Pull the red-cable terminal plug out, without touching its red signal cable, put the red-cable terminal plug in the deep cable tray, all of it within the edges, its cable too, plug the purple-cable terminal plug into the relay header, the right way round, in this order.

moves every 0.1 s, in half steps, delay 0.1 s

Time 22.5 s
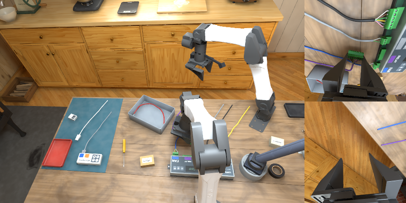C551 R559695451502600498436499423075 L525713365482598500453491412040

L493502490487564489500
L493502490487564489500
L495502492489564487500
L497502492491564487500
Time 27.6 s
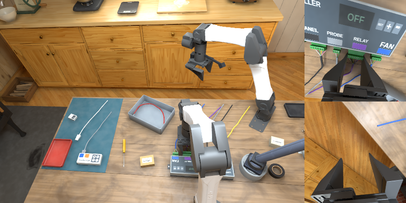C551 R559695451502600498436499423075 L521716349498600492401499514040

L496458318416502508500
L498456308412504509500
L498450306410502505500
L499448302406500499500
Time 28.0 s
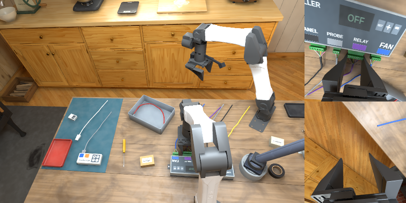C551 R559695451502600498436499423075 L521716349496600493401497514040

L501448301405498493500
L503448299403498487500
L505448299403496485500
L505444295401498487500
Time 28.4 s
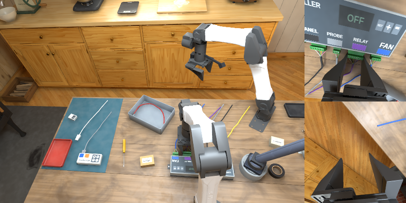C551 R559695451502600498436499423075 L521716349499600493401500514040

L507428269385500493500
L507410241370502500500
L506406235366502502500
L505406245370504504500
L505426275386502501500
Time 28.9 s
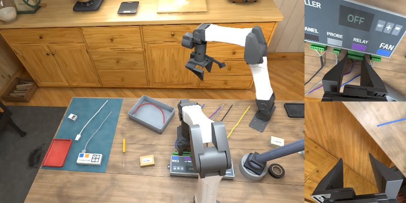C551 R559695451502600498436499423075 L520716348498600491401499513040

L505444305402500497500
L508450307406500497500
L508450307
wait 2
L504464341424500498500
L503478377442500498500
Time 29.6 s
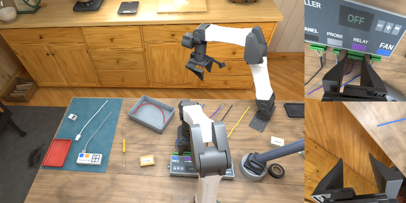C551 R559695451502600498436499423075 L521716350499600493401500513040

L502486416460502497500
L502492452478502498500
L502494476490502497500
L500492496498502498500
L500494502502502498500
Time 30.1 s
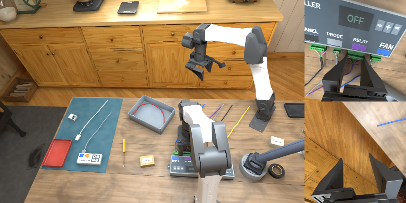C551 R559695451502600498436499423075 L521716350500600494401501514040

L498494506504502500513
L498494506
hold
hold
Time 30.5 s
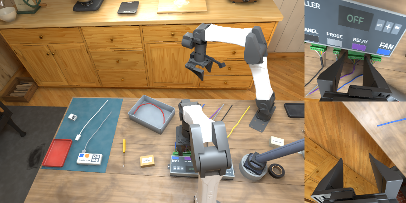C551 R559695451502600498436499423075 L521716350500600494401501514053

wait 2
R490494473496494504490 L499466508504500500500
R478488442493486511472 L499440510506500500500
R465482406489478515500 L492414507508496499500
R453474385485472517479 L483410493506488500500
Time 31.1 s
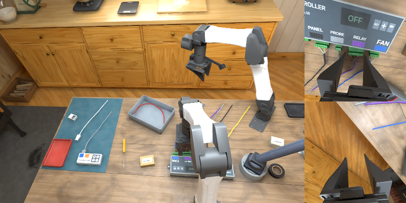C551 R555694443498600493442493419047 L521708351500600495401501514053

R444464374483466519500 L457424461502472500500
R442462370481464519486 L431444433500458498500
R444472366479466514500 L414454422502446498500
R442486362477466510493 L408460419502440498500
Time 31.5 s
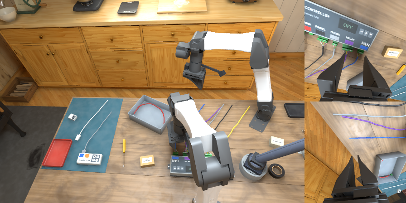C551 R545689419491598480463478410014 L509697342501600496400500491053

R442500364476466506500 L402460421504436500500
R446514372476468504495 L398460425504434500500
R453524379476472500500 L398464427504436500500
R453530383476474498500 L398468429504438500500
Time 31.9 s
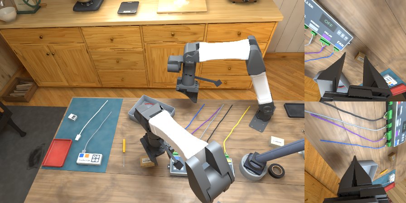C551 R535690395493593464484463408000 L489691328501600498413500451053

R451534385478476498500 L409476435502446498500
R449538387478478498500 L422480444500454498500
R456538393480482498500 L436486455502462498500
R463538403482484497500 L449488464502470498500
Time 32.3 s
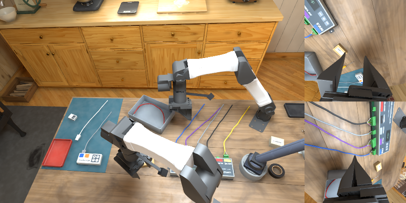C551 R526696375500587451496451413000 L474687317501600499432500426053

R474534420486488495500 L462492471502478498500
R481532435487490493500 L474494480502484498500
R486526449489494493500 L485498489
R491520459492496495500
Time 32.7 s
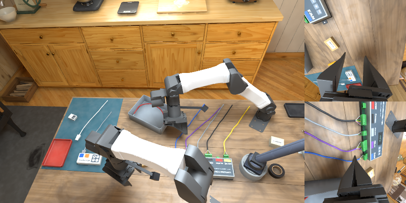C551 R522701363506583445501444417000 L469686313501600500441500420053

R496512472
L498498500
hold
hold
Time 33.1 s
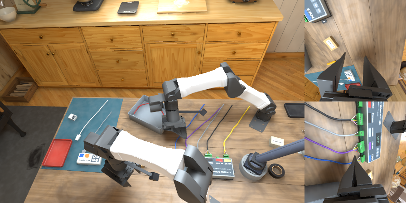C551 R521702361506582444501443418000 L468686313501600500441500419053

hold
R505510486496500496500
R512516477
R518524471496498494500
R518522471496498494500
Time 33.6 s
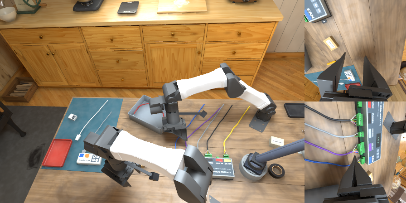C551 R523706358509581443500442418000 L468686313501600500441500419053

R514520471494498494500
R512526473495500492500
R512526475495500492500
R510526477495500492500
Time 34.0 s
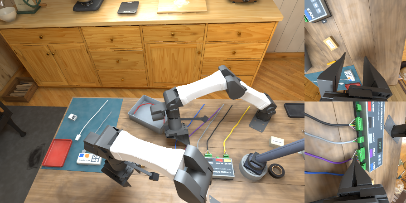C551 R525709354512580441499441420000 L468686313501600500441500419053

hold
hold
hold
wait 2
R503524490506496500500
